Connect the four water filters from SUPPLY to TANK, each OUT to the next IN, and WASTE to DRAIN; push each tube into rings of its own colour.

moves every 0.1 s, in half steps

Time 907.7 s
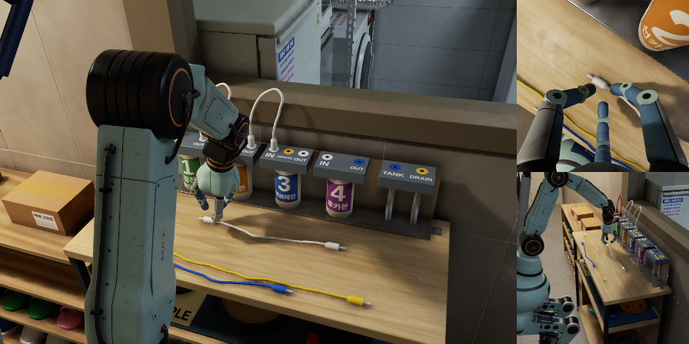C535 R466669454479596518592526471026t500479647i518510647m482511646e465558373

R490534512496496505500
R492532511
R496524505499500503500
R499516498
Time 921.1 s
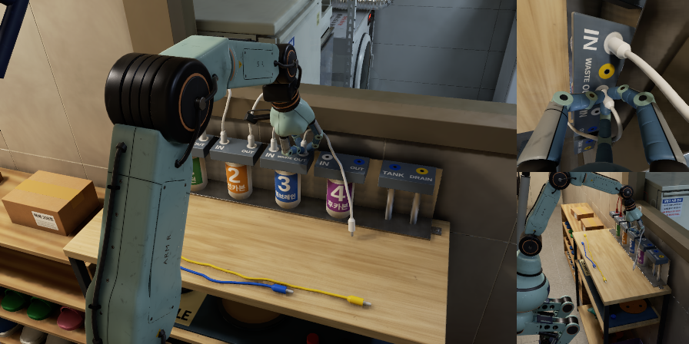C535 R519640470523593529560463571007t500495640i511509645m490511646e470560376

R506522508
R506502508
R505500506
hold
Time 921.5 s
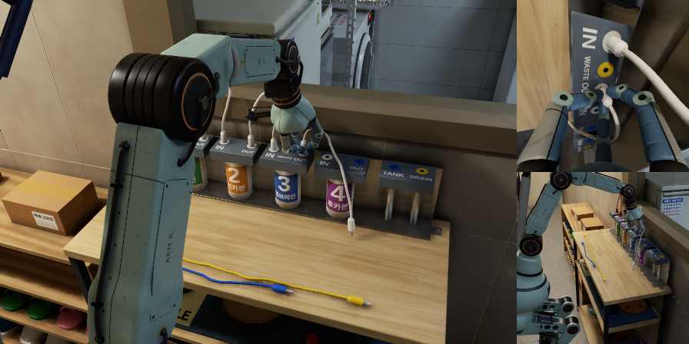C535 R519639470522594526560465572007t500493642i512507645m490508646e471560377

Rt500524483
R503504505
R503502505t500524484
Rt500516490i472484477m529481475
R503498505t500500499i490494494m510492493
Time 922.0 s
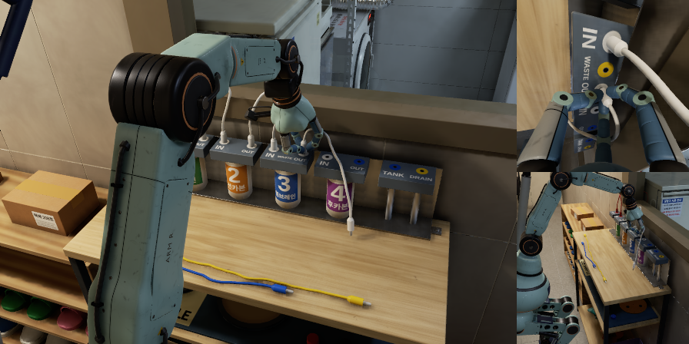C535 R519639471522594526560466572007t500492642i512507645m489508646e471560377

R503496505t500488505i504502501m494501500
R502494504t500487504i506504501m492503500
R501488502t500488504i507506501m492504500
R502484499t500495501i504503501m494504500
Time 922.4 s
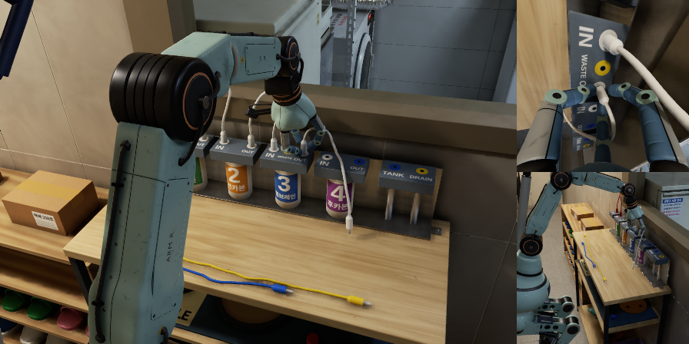C535 R519637471522594526560465572024t500479646i517510646m483509646e471560377

R503482501496494502500t500500501m495504500
R501484502492488506500t500502500m497503501
R501486502490488507500i499500500
R503488501494490505500m499502501
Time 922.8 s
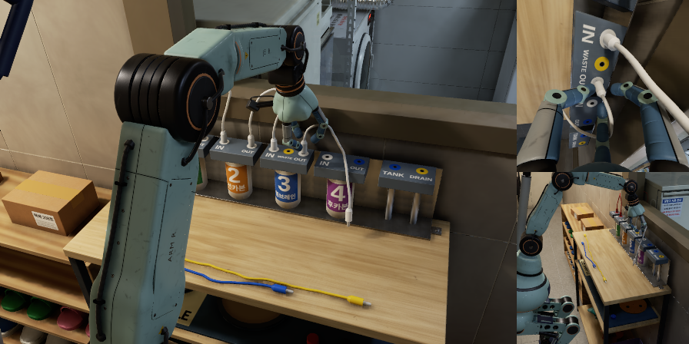C535 R519634471517596523556471577028t500479647i519511647m480511646e472561378

R502492499495492503500
R500496500496496502500m500502501
R501498502
Rm501501501
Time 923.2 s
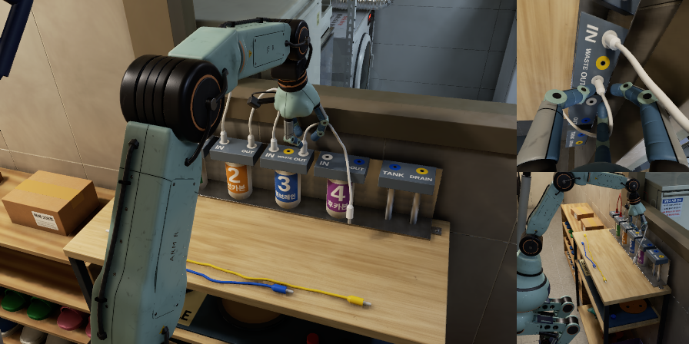C535 R519633471515596522554474580028t500479647i518511647m480511647e473562380

Rm501501500
Rm501501500
Rm501501500
Rm501501500
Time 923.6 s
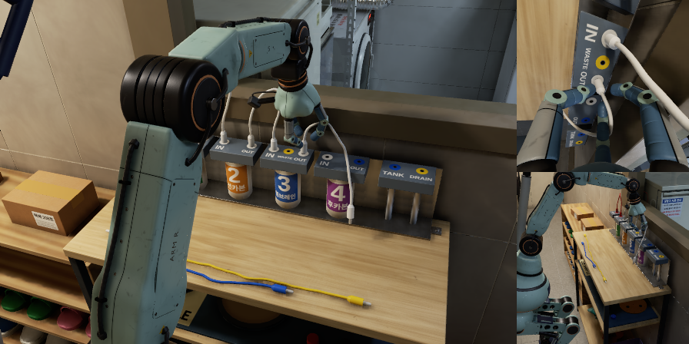C535 R519632471515596522554474580027t500479647i518511647m481511647e473562380

hold
hold
R500514500
R498526501500498500500
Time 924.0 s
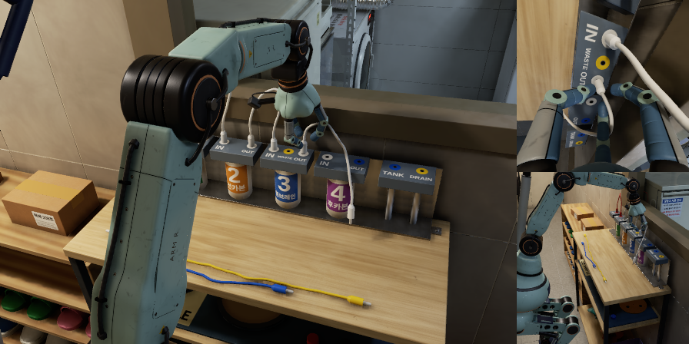C535 R519634471515596522554474580026t500479647i518511647m482511647e473562380

R499524503
R500516500
R500508500m500500499
hold
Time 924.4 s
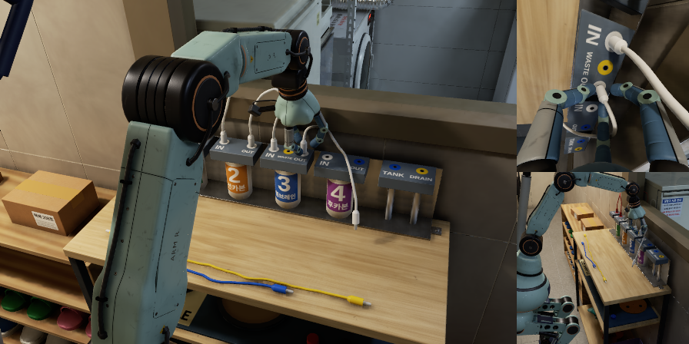C535 R519637471515596522553474580026t500479647i518511647m482512647e473563380

Rm500499499
hold
Rt500502500i499499500
Rt500506500i492495500m509495501
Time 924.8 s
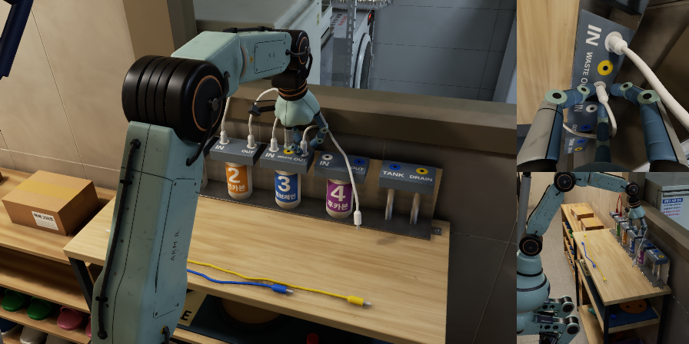C535 R519637471515596522553474580026t500479647i518511647m482511646e473563380

Ri496497500
Rt500506500i495497500m504498500
Rt500502499i498499499m502499499
Rt500516491i480489488m519489487
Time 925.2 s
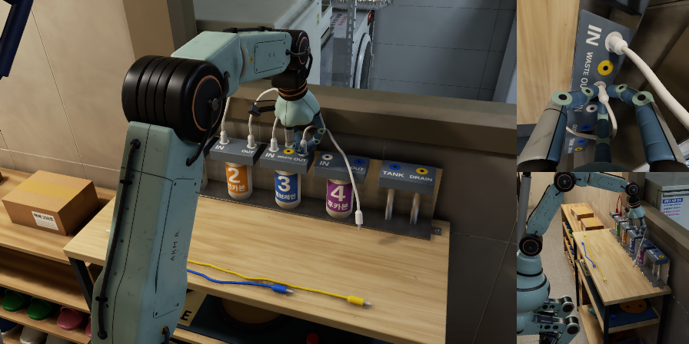C535 R519637471515596522553474580014t500485647i513507647m487507647e473563380

Rt500526484i469482476m531482476
Ri470483476m530483476
Rt500525484i470483475m531483474
Rm530483475
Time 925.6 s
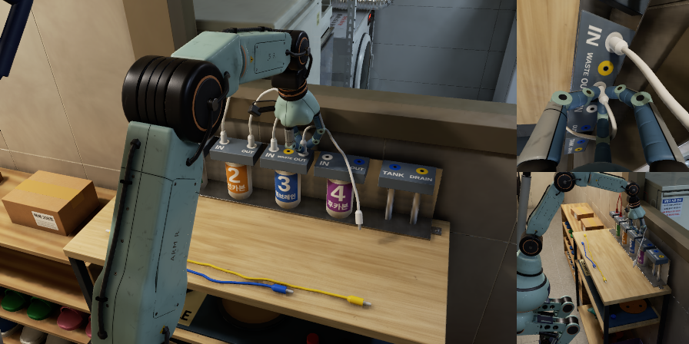C535 R519638471515597522553474580009t500487646i510506646m489506646e473563380

Rt500525485i471483476
R500502500
R500504500
Rt500527482i467481471m534480470
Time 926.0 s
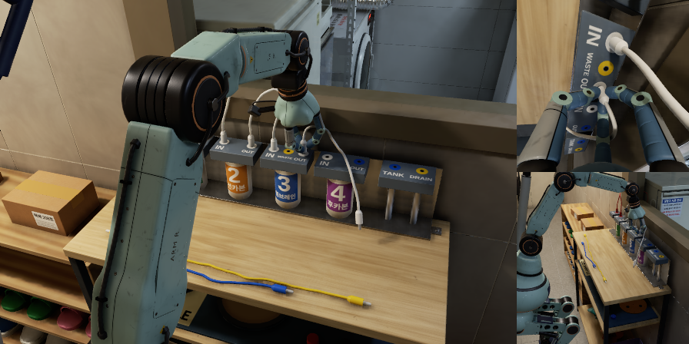C535 R519638471515596522553474580008t500488645i510506646m490506646e473563380

R501504502t500526484i469482474m532481473
Rt500528481i466480469m535480468
Rt500531478i463478464m537478463
Rt500532476i462478462m538478461
R501508502t500532477i463478463m538478462
R501514502t500531478m538478463
R501520502
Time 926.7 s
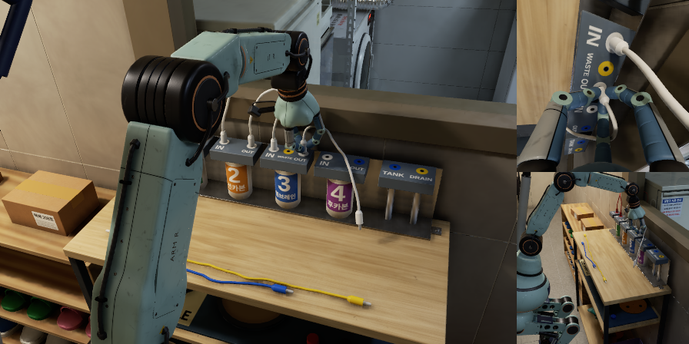C535 R519638471515596522553473580008t500488645i510506645m490507646e473563380

R501526502498500501500
R502532504t500530479i464478465m537477464
R502538504
R502542504
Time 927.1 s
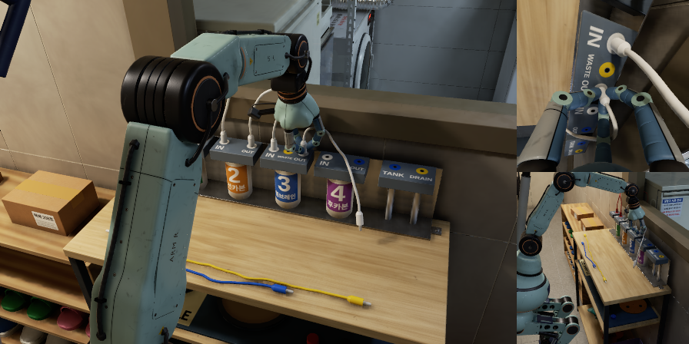C535 R519639471515596522553473580008t500489644i510507645m490507646e473563381

R503540505
R503542505
R503542505
hold
hold
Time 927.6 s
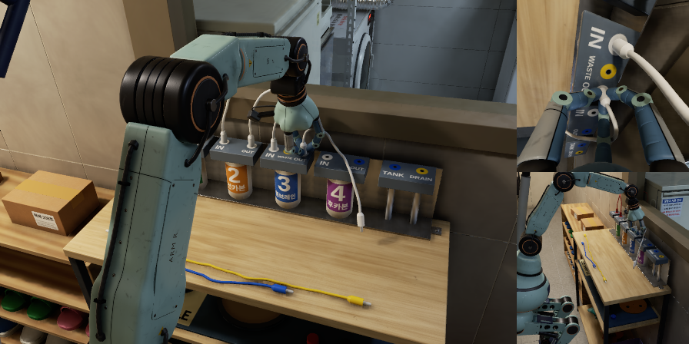C535 R519640471515596523553472580008t500490644i509509645m490508645e473563380

R503522505
R503506505
R503496505
R502490504
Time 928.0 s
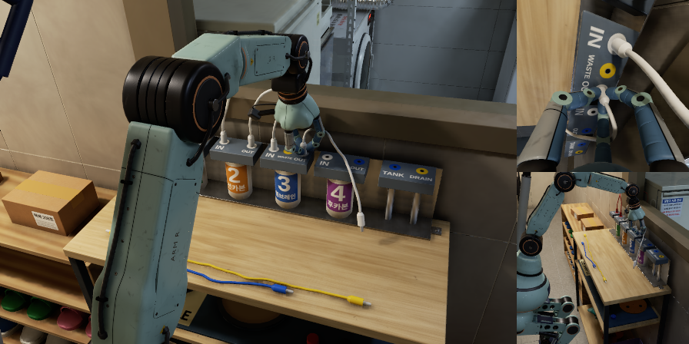C535 R519639471514597521553474581008t500488645i510507645m490507646e473563381

R501490502
hold
hold
R501496502t500527482i467480470m534480469
